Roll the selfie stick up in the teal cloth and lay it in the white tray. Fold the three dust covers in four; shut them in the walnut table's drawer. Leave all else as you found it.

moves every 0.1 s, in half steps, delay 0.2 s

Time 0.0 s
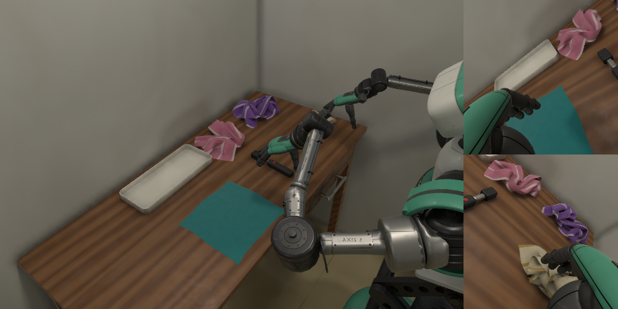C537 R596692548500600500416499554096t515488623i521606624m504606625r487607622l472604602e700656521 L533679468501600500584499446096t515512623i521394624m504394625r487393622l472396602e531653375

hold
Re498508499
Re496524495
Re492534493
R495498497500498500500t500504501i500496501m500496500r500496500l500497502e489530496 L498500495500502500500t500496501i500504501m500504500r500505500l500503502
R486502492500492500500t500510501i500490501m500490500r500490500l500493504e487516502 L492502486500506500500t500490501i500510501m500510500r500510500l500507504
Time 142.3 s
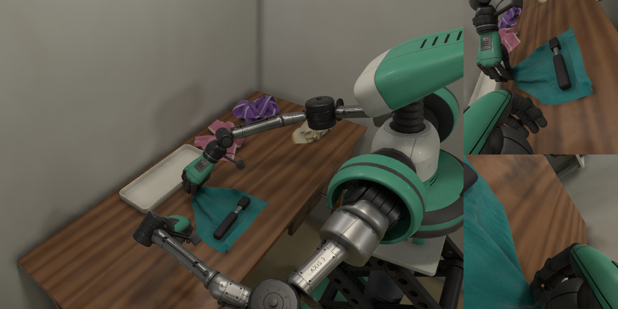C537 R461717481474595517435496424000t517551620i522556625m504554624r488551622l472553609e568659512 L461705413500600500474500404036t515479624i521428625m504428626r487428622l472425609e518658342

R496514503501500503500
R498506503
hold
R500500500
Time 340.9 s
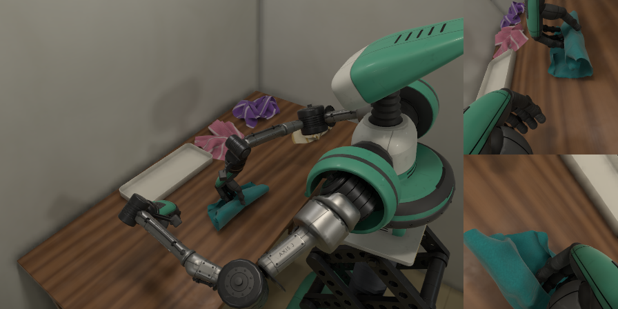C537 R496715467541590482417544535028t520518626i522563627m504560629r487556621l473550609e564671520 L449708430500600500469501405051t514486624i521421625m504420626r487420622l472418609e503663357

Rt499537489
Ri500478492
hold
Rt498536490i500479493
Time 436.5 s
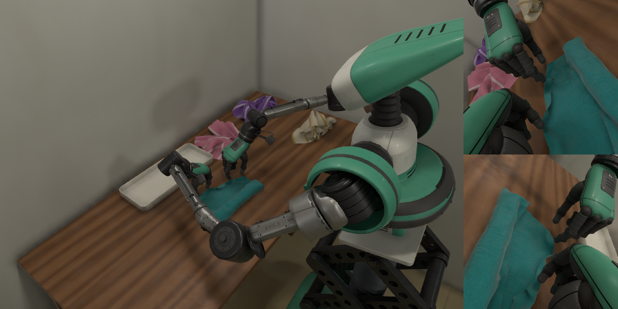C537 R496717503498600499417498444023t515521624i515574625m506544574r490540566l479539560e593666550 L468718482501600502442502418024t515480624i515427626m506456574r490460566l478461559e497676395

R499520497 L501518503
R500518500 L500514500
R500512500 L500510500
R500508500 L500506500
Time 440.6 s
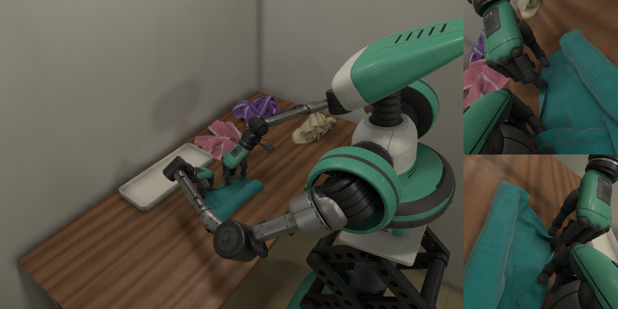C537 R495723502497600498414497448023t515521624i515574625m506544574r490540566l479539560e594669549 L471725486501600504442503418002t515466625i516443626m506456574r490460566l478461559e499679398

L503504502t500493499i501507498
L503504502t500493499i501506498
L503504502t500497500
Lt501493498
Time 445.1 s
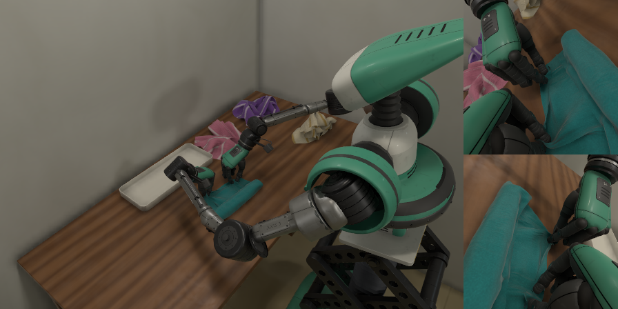C537 R495724503497600498414497448000t515535625i516556626m506544574r490540566l479539560e593669548 L471726487501600504442504418000t507457623i518452625m506455563r490457556l478458551e499679398

Rt500506500i501493498
Rt500506499
Ri500498499
Rt501516495i502487495m500500498r500500499l500500499
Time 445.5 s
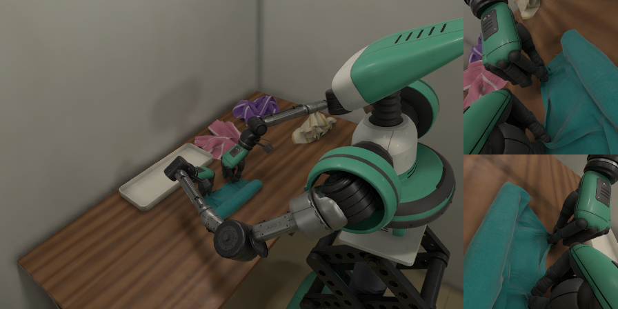C537 R495723502497600498414497448000t515538626i517551625m506544574r490540566l479539560e593669548 L471726486501600504442504418000t507457623i518452625m506455563r490457556l478458551e499679398

Rt503526489i505477489m500500497r500500497l501500497
Rt504534485i506471484m500500497
Rm500500497r500500497l501501497
Rm500500497r500500497l501500497
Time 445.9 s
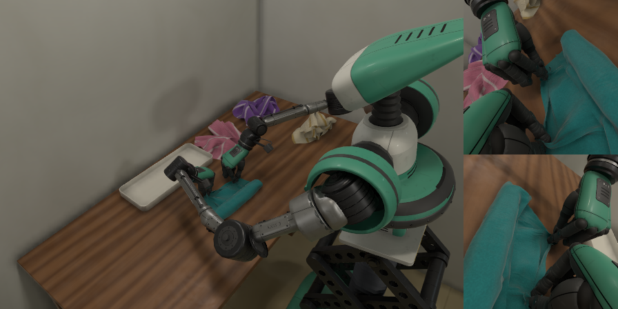C537 R495724502497600498414497448000t513539625i517548625m506544572r490540564l479539558e593669548 L471726486501600504442504418000t507457623i518452625m506455563r490457556l478458551e499679398

R498502499m500500497l501500498
R497500496t509521490i503484490m500500497r500500497l500500498
R496498495m500500497l500500498
Rm500500497r500501497l500500498
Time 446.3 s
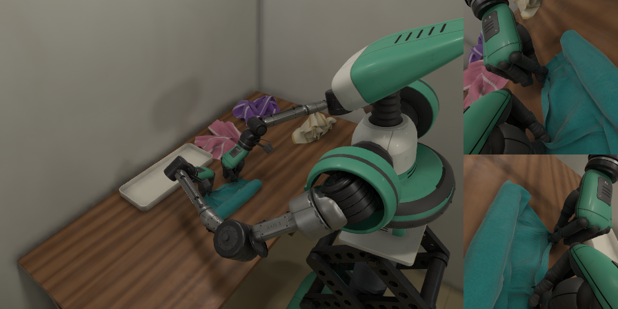C537 R494724502497600498414497448000t509551621i519537620m506545569r490540561l479539555e593669548 L471726487501600504442504418000t507457623i518452625m506455563r490457556l478458551e499679398

R497498498m500500497l500501498
R497500498m500500497
R497500498r500501499l500501499
R497500498m500500497l500501499
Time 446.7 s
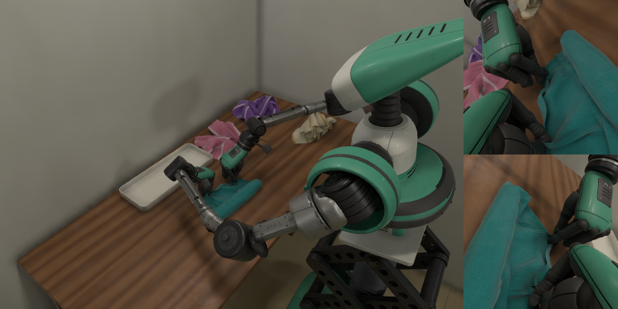C537 R494724502497600498414497448000t509552621i519538620m506545567r490540558l479540552e592669548 L471726487501600504442504418000t507457623i518452625m506455563r490457556l478458551e499679398

Rr500501499
Rr499501499l500501499
Rm500499498r499501499
Rr499502499
hold
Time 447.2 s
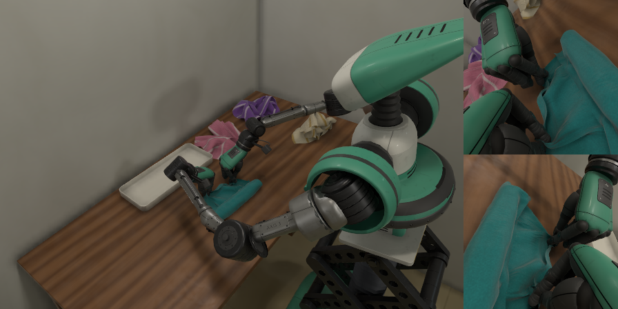C537 R493724501497600498414497448000t509552621i519538620m506546564r490542556l478542551e592669547 L471726487501600504442504418000t507457623i518452625m506455563r490457556l478458551e499679398

Rr500501500
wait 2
R500498500t509518491i503485490
R500496500t508506497i501497498m500499501r500499502l501499502
R500494500t506485503i497519505m500497505r500498506l501499503
R500492500t506472504i496531506m500498509r500499506l501498505
R502492501t505472504i496529505m500499505r500499504
R504494500t506476504i496529505m500501506r500500502
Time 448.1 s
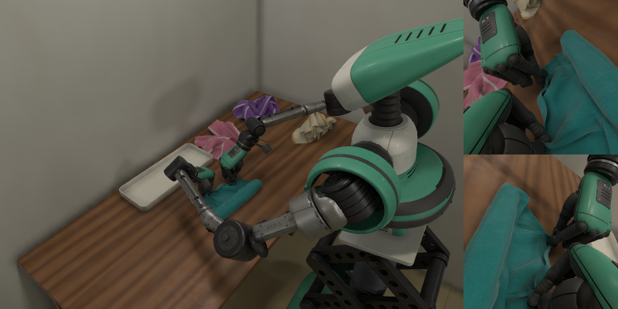C537 R493723502497600498414497448000t509550620i519538620m506544565r490542558l478541552e592669547 L471726487501600504442504418000t507457623i518452625m506455563r490457556l478458551e499679398

R506496501t503491501m500500502r500500502l500500502
R505498503m500500502r500500502l500500502
R507500504t501499500m500500501r500500502
R508502502r500500502l500500502
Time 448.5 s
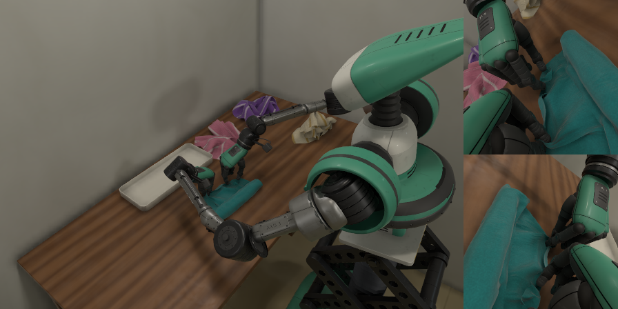C537 R494722502497600498414497448019t514523624i515570625m506543573r490541563l479540556e592669548 L471726487501600504442504418000t507457623i518452625m506455563r490457556l478458551e499679398

R506502501
R503500502r500499501
Rl501499501
hold
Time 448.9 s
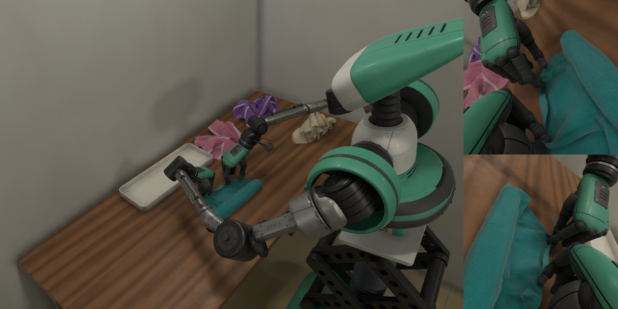C537 R495722502497600498414497448020t515522624i515571625m506543574r490541565l478540559e594669549 L471726487501600504442504418000t507457623i518452625m506455563r490457556l478458551e499679398

hold
R501502498
R502504497
R502508497
R500508496
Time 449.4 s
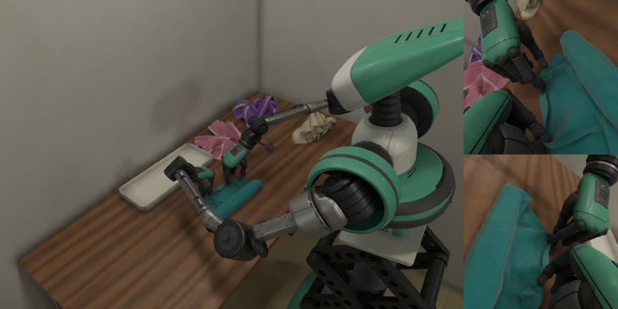C537 R495723502497600498414497448020t515522624i515571625m506543574r490540566l479539560e594669549 L471726487501600504442504418000t507457623i518452625m506455563r490457556l478458551e499679398

R500508496
hold
hold
hold
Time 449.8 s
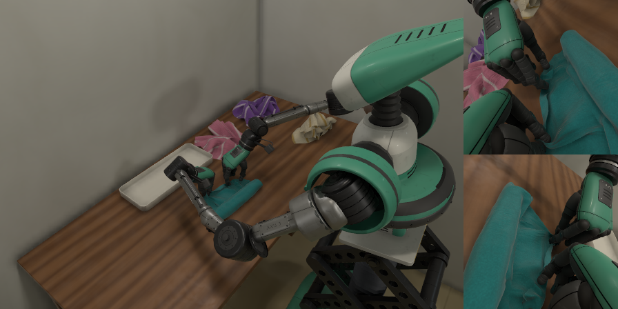C537 R495724502497600498414497448021t514522624i515571625m506543574r490540566l479539560e594669548 L471726486501600504442504418000t507457623i518452625m506455563r490457556l478458551e499679398

hold
Rt502501500
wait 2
R500504500t501505500i500496500
hold
R499504497i500496500
Rt500504500i500496500
Rt500504500i500496500
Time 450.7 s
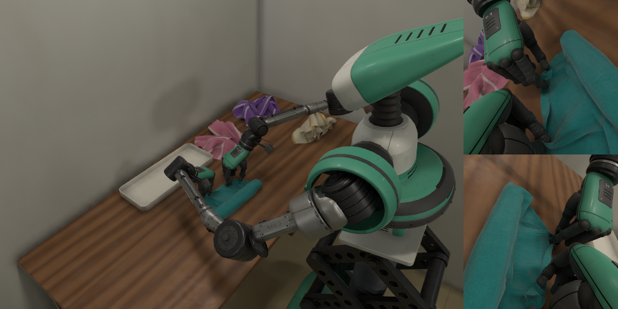C537 R495724502497600499414497448016t515525624i515568625m506543574r490540566l479539560e594669548 L471726487501600504442504418000t507457623i518452625m506455563r490457556l478458551e499679398

Ri500496500
Rt501504500i501495500
R500502500t501504500
Rt501504500i501495500
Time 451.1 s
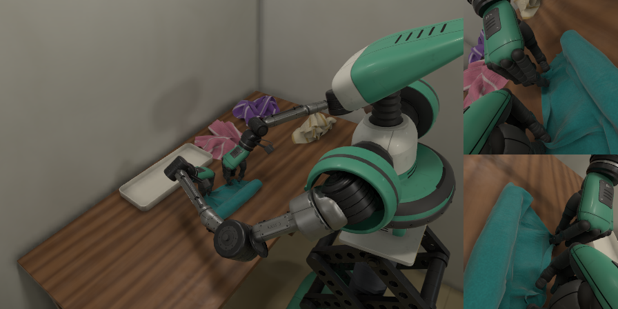C537 R495724501497600498414497448011t514528624i515564625m506543574r490540566l479539560e593669548 L471726486501600504442504418000t507457623i518452625m506455563r490457556l478458551e499679398

R500504500t500504500i500495500
Rt500504500i500495500
Rt500505500i500495500
Rt500505500i500494500
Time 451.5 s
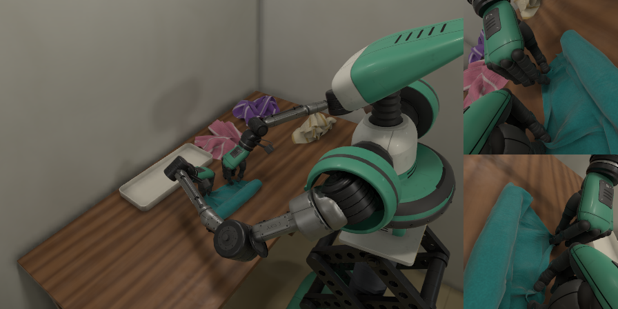C537 R495724501497600498414497448004t515532624i516559626m506543574r490540566l479539560e593669548 L471726486501600504442504418000t507457623i518452625m506455563r490457556l478458551e499679398

Rt501505500i501494500
Rt500505500i501493499
Rt500505500i501492498
Rt500506500 Lt511474488
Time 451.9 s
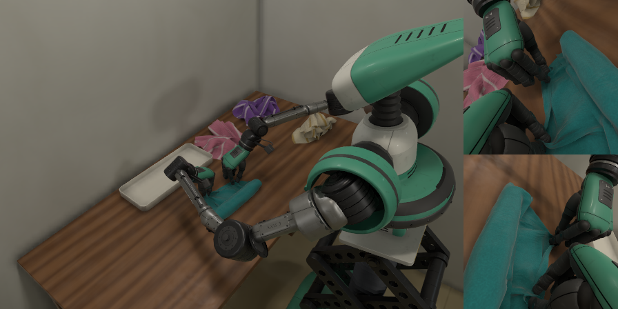C537 R495724501497600498414497448000t515537625i516554626m506543574r490540566l479539560e593669548 L471726487501600504442504418000t507457623i518452625m506455563r490457556l478458551e499679398

Rt500508499
R502504501t501509497i501492498l500500499
Rt502516494i503485494m500500497r500500497l500500498
R500504500t503521491i504479491l501500497
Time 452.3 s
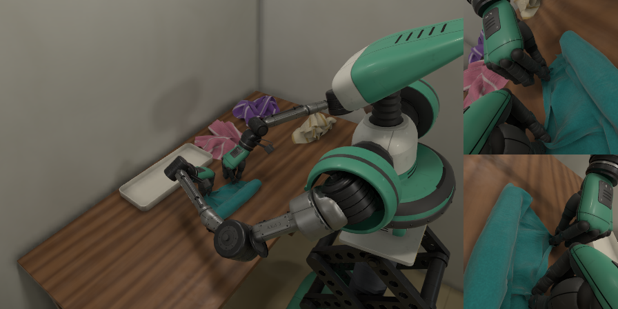C537 R495723501497600498414497448000t514539626i516552626m506543574r490540566l479539560e593669548 L471726486501600504442504418000t507457623i518452625m506455563r490457556l478458551e499679398

Rt502521492m500500497r500500497
Rm500500497r500500497l501501497
R500502500m500500497r500500497
Rm500500497r500500497l500500498
R498504499m500500497r500500497l500500498
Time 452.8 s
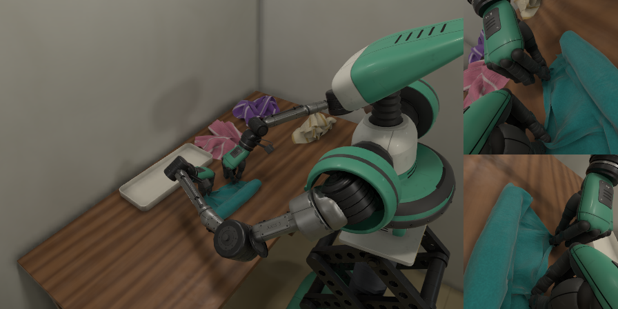C537 R495724501497600498414497448000t514539625i517551626m506544570r490540562l479539556e593669548 L471726486501600504442504418000t507457623i518452625m506455563r490457556l478458551e499679398

Rm500500497l500500498
R498504499m500500497r500501497l500501498
Rm500500497
R498502499m500501498l500501499
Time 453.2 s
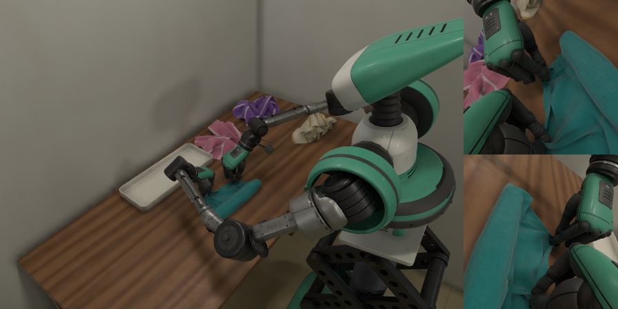C537 R495724501497600498414497448000t514539625i517551626m506544566r490540559l479540553e593669548 L471726486501600504442504418000t507457623i518452625m506455563r490457556l478458551e499679398

R497504498m500501498r500501499l500501499
Rm500501499
R498502499r499501499l500501499
Rr499501499
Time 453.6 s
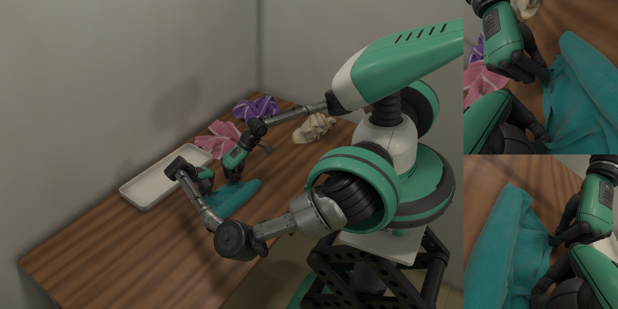C537 R494724501497600498414497448000t514539625i517551626m506545563r490541557l478541552e593669548 L471726487501600504442504418000t507457623i518452625m506455563r490457556l478458551e499679398

R498504499r500502499
hold
Rr500501500
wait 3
R500498500502500501500 L500494500t510477490i504522488
R500494500 L501484498502500501500t510479492i504520490
R500488500503500504500 L502474497503500504500t510480492i503519491
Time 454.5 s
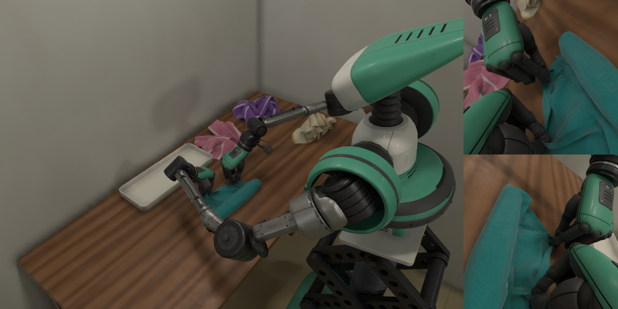C537 R494723501497600499414497448000t514539625i517551626m506545563r490543556l478542551e592669548 L471725487501600503442504418000t507457623i518452625m506455563r490457556l478458551e499679398

R503482499504500505500 L505470496504500505500t510481493i503518492
R505478496504500505500 L508468493504500505500t510482493i503517492
R505476496504502505500 L509468492504500505500t510481494i503518492
R507476495504500505500 L510468490
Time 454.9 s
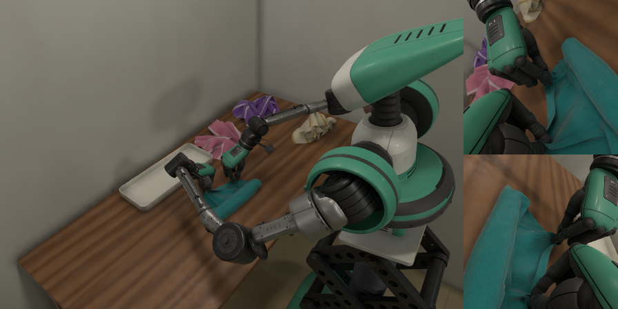C537 R495720500494600501415496448000t514539625i517551626m506545563r490543556l478542551e593668549 L472719486498600506442504418000t507457623i518452625m506455563r490457556l478458551e499679395

R507476495503500504500 L511468488503500502500
R508476493503500504500 L512468486503500502500
R510478490503500504500 L514470487503500504500t510481494
R513480489503500504500 L518474485503500504500
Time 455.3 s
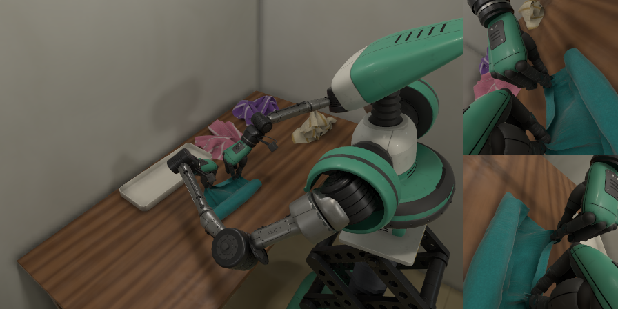C537 R496715499491599504415494448000t514539625i517551626m506545563r490543556l478542551e595667550 L474712483496600509442505419000t506457623i517451625m506455563r490457556l478458551e499678390

R513482489504500505500 L520476481504500505500
R514484487 L521476480
R515486486503500502500 L522480478503500502500
R518488485504500505500 L523484479505502503500
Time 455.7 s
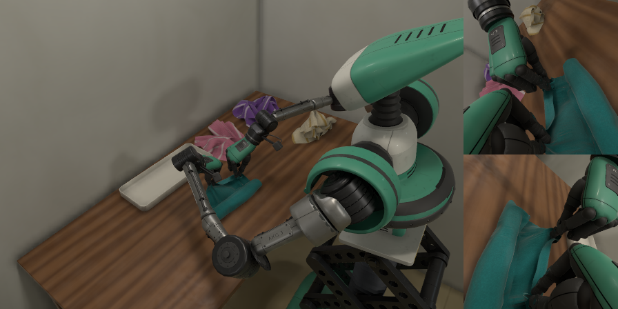C537 R498711497488599506415493448000t514539625i517551626m506545563r490543556l478542551e596666551 L478708480492599511442505419000t506456624i517451625m506455563r490457556l478458551e499678385

R518490485504500505500 L523486479504500505500
R518494485504500505500 L526490478503500504500
R519496483 L527494476503500504500
R521500482503500502500 L525498475503500504500
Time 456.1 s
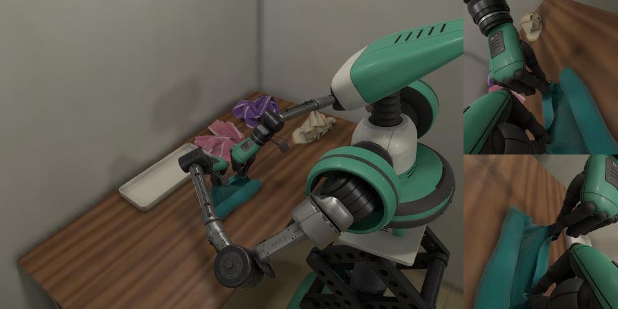C537 R502709494485598509415492448000t514539625i517551626m506545563r490543556l478542551e598666552 L483704475489598514442506419000t506456624i517451625m506455563r490457556l478458551e501677376

R519502483504500505500 L525500475503500504500
R519504483504500505500 L525504475505500503500
R519506483504500505500 L525508475505500503500
R518508485506500506500 L527512476504500505500
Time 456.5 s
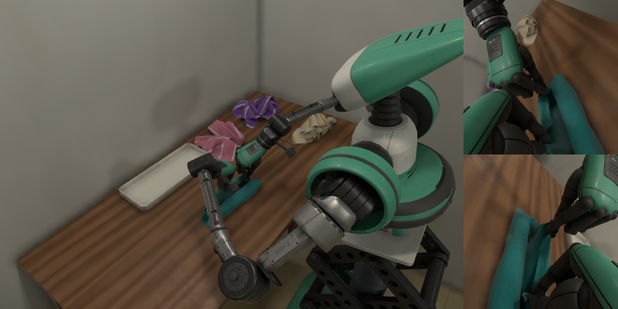C537 R506709491482598512415491448000t514539625i517551626m506545563r490543556l478542551e600667552 L488704470487598517442506419000t506456624i517451625m506455563r490457556l478458551e503677369

R517510486506500506500e506504501 L524514477504500505500
R516512488504500505500 L523516479503500504500e514484462
R513512489504500505500 L520518481503500504500
R510510490 L518518485504500505500
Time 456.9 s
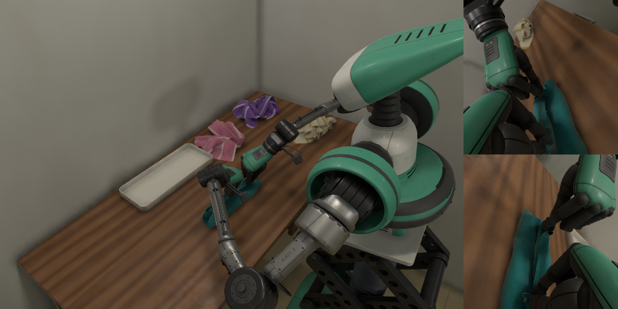C537 R509711488478596516416489447000t514539625i517551626m506545563r490543556l478542551e601669551 L493707465483597520441507419000t506456624i517452625m506455563r490457556l478458551e507675360

R507506492502500501500 L514518487
R504502497502500501500 L508512491503500502500
R503502499 L505506496
hold
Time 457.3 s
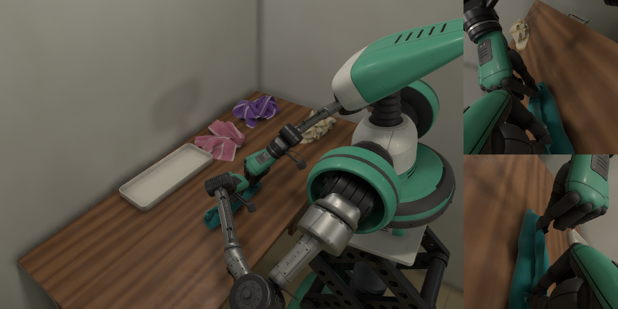C537 R511713486476596518416489447000t514539625i517551626m506545563r490543556l478542551e602670551 L497710462481596522441507419000t506456624i517452625m506455563r490457556l478458551e510672354

hold
hold
R501502498501500503500 L502504497499500502500
R504504497 L505508496501500503500
R506508497502500501500 L506512494
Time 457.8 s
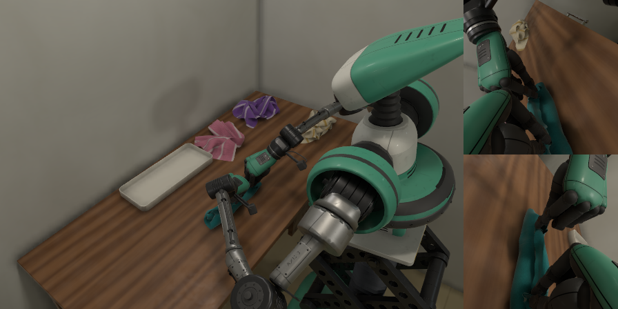C537 R511713486476595518416489447000t514539625i517551626m506545563r490543556l478542551e603671551 L497711462480595523441508419000t506456624i517452625m506455563r490457556l478458551e511672353

R507510495503500504500 L507516495503500504500
R507512492504500505500 L508520493504500505500
R508514493506500506500 L509522492504500505500
R507516495506500506500 L507522492504500505500
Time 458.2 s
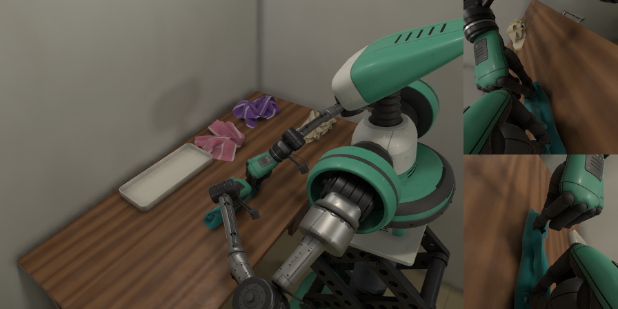C537 R513715485474595519416487447000t514539625i517551626m506545563r490543556l478542551e604672551 L498714461478594524441507420000t506456624i517452625m506455563r490457556l478458551e512671351

R506518497506500506500 L506522494506500506500
R505516496505500507500 L505524496506500506500
R505514496505500507500 L502524497505500507500
R505512496506500506500 L502520497505500507500
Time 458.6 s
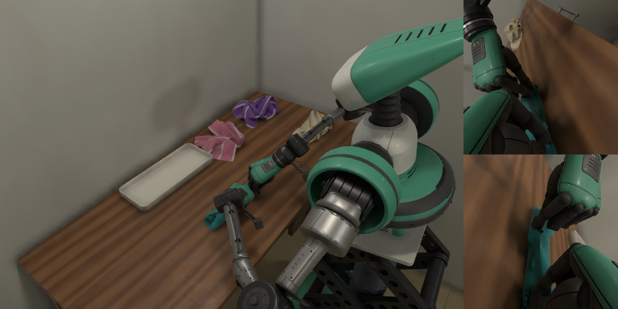C537 R514719484470592523417486447000t514539625i517551626m506545563r490543556l478542551e605675549 L500719459475593528441508420000t506456624i517452625m506455563r490457556l478458551e514670348

R502508497504500505500 L501514498504500505500
L501510498503500502500
R500502500502500501500 L500506500502500501500
L500502500
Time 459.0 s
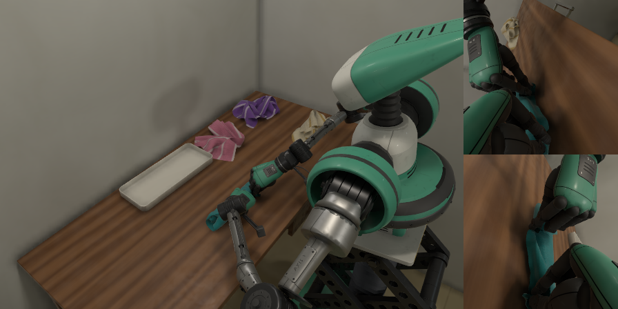C537 R514721483466590526417485446000t514539625i517551626m506545563r490543556l478542551e606677548 L500723459471590531440508420000t506456623i517452625m506455563r490457556l478458551e516670346

hold
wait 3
Rt503518493i503483493m500500501r500499501l500500501 Lt511484495i503514493m500500501r500500501
Rt502506497i501496498m500499505r500499502l500500503 Lt510497499i500502498m500500502r500502504l500500502
Rt501493499i499510500m500499509r500499505l501498506 Lt510511501i499487501m500500506r500502507l501503505
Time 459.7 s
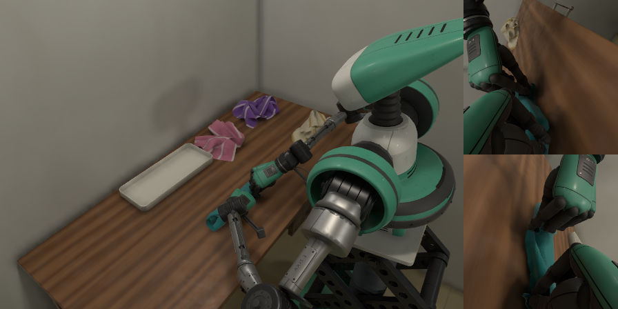C537 R514721483466590527417485446000t514539625i517551626m506545563r490543556l478542551e606677548 L500723459471590532440509420000t505456623i517452625m506455563r490457556l478458551e516670346

Rt500488500i497515500m500501508r500498506l501498507 Lt510517501i498482501m500501506r500502508l501503507
Rt501487500i498516500m500500506r500499504 Lt511518501i497480501m500501505
Rt500492500i499509500m500499503l501499503 Lt506514500i498490500m500500503r500501503l500500504
Rt500498500i500503500m500499501r500500502l500500501 Lt501504500i500497500m500500502r500500502l500500502
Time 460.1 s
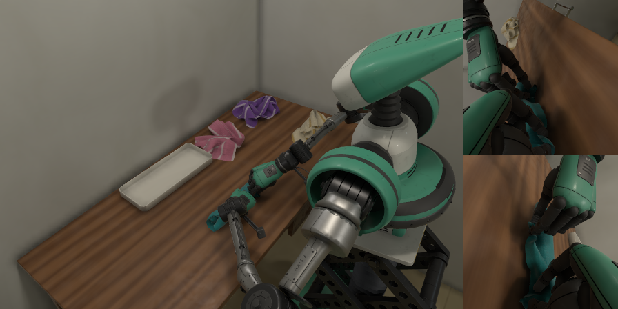C537 R514721484466590527417485446010t515529625i515564625m506545572r490541562l479540558e606677548 L500723459471590532440509420009t515470624i515436625m506456569r490459564l479461558e516670346

Rm500500501l500500501 Lt499499500i500501500m500500502
Ri500499500r500500502 Lm500500502
Rr500500502 Li500501500m500500503
Lt500492499i501507499m500500501r500500499l501500499
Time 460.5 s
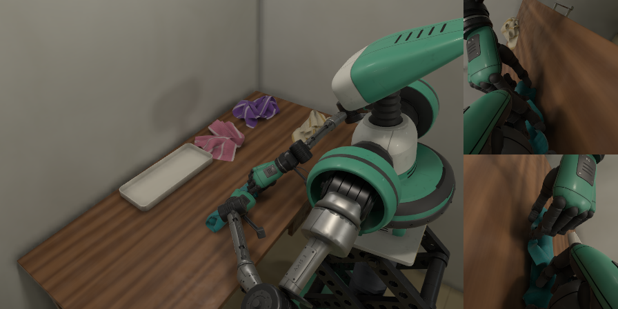C537 R514721483466590527417485446013t515527625i515567625m506544574r490541564l478539559e606677548 L500723459471590532440509420014t516474624i515433625m506456572r490460566l478461560e516670346

Rr500499501 Lt501486497i502513497m500500497r500500497l501500497
Lt501484496i502515496
Lt500491498i501508498m500500497r500500497l501500497
Lt500499500i500501500m500500497r500500497l501500497
Lt499502501i499498501m500500497
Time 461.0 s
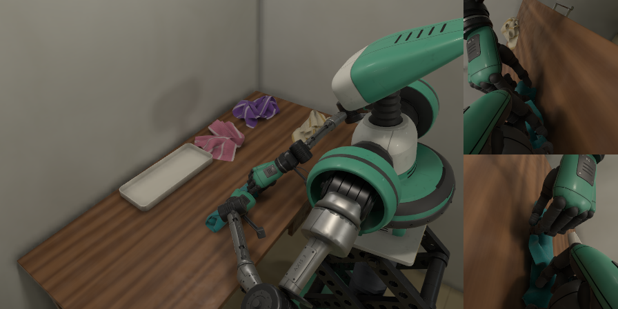C537 R514721484466590527417485446013t515527625i516566625m506544574r490540566l478539560e606677548 L500723459471590532440509420000t516461622i517445623m506456570r490460564l479461557e516670346

Lt499503501i499497501m500500497r500500497l500500498
Lt499503501r500499498l500499499
Lt499503501i499497501m499500500
Lt500509502i499492502m500500504r500500504l500500503
Lt500509502i499491502
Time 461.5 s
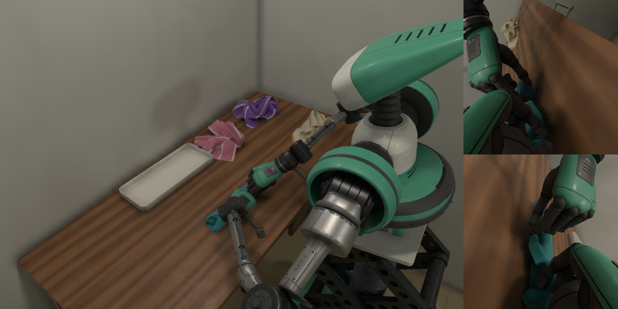C537 R514721484466590527417485446013t515527625i516566625m506544574r490540566l478539560e606677548 L500723459471590532440509420000t515463623i516443624m507456566r490460560l479461554e516670346

Lt500507501m500500503
R503498499 Lm500500502r500500502l500500502
R505498498 L504496497m500500502r500500502
R508494498 L506494494m500500502r500500502l500500502
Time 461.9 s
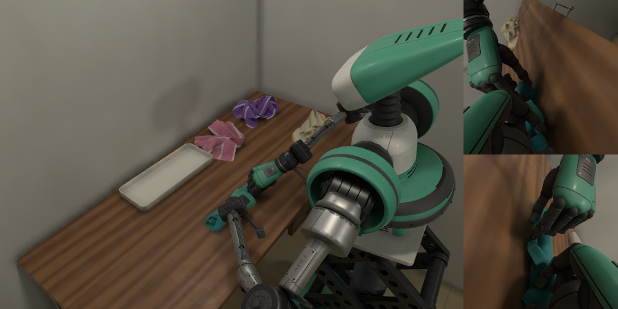C537 R514721483466590527417485446013t515527625i516566625m506544574r490540566l478539560e606677548 L500723459471590532440509420011t515471625i515435626m507456570r490460563l479461557e516670346

R513490498498500499500 L507490492m500500502r500500502
R518486505497502498500 L507486492499496497500
R522478517494506494500 L503478490498492495500m500500502
R525472528492508491500 L497470489498488492500
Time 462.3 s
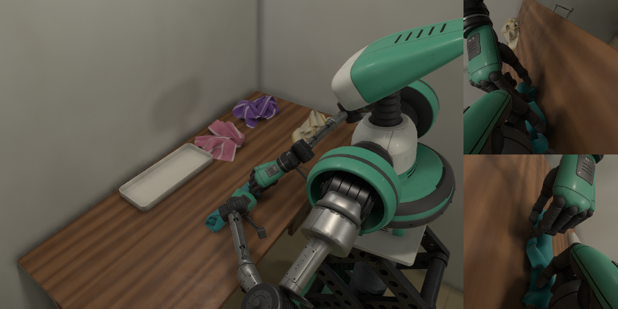C537 R516720483466590527417485446013t515527625i516566625m506544574r490540566l478539560e607677548 L501722458471590532440509420013t515472624i515434626m507456573r490460566l479461559e516668344

R528468536490510490500 L491462488495482488500
R529464542488512489500 L486456488494478485500
R528462543486512488500 L484454488493478484500
R528466541488512489500 L484458488494480485500
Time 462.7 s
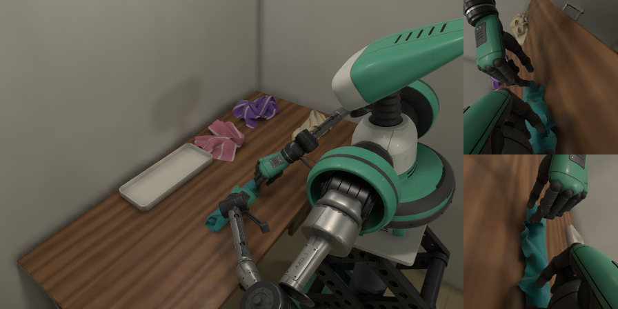C537 R522714488473593523414486452013t515527625i516566625m506544574r490540566l478539560e613672552 L500716455473592527449510415013t515472624i515433626m507456574r490460566l479461559e515662342

R523470536490510490500 L486464492495482488500
R518478529493508492500e524466514 L491474492496486491500
R512486516496504495500 L493482496498492495500
R505494507497502498500 L497492498
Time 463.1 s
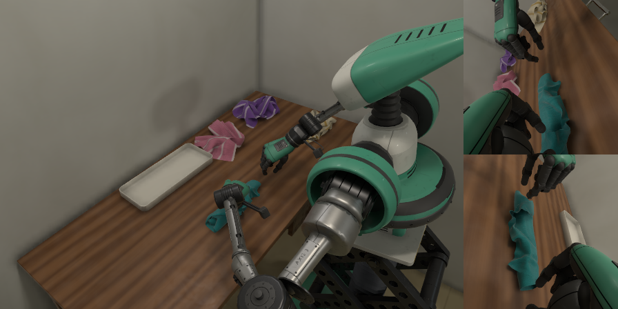C537 R528707497482597516409490460013t515527625i516566625m506544574r490540566l478539560e622664556 L497707453480596519464511407013t515472624i515433626m507456574r490460566l479461559e514656341

hold
hold
R500498500
Lt500502500i500497500m500500501
